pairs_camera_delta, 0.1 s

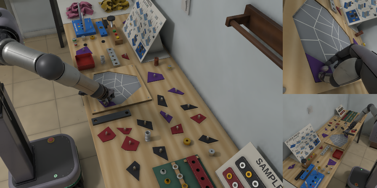R -170 39 1401, 2 70 71, 38 -66 65, 9, tips 13 24 104, 13 54 105, 5 37 62, -9 34 55. Base. Camera 1002, -1 -73 -68

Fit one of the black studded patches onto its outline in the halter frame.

position x=+0 y=-12 z=-14 rotation rx=-1.4 ry=+0.7 rz=+0.7 grip=+1 thumb thumb_x=+0 thumb_y=+0 thumb_z=+0 index index_x=+0 index_y=+0 index_z=+0 middle middle_x=+0 middle_y=+0 middle_z=+0 ring ring_x=+0 ring_y=+0 ring_z=+0
